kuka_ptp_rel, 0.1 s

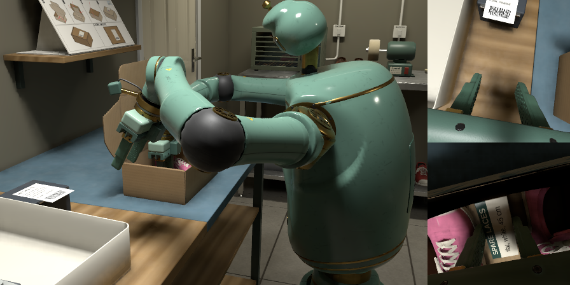R joints 106 11 -94 88 125 -106 114, 518 -3 20, 0 -2 -100, -5 -100 2, 39. L joints 142 73 -104 132 119 -101 85, 479 302 175, 48 0 -88, -8 -100 -5, 50. Torso joints 198. Base. Camera 26 1142 487, 28 -92 -28, -96 -29 1

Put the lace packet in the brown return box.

R: PTP_REL {A1 -0.01, A2 0.08, A3 -0.03, A4 0.20, A5 -0.04, A6 0.05, A7 0.09}
R: GRIP(54.1)
L: GRIP(49.3)
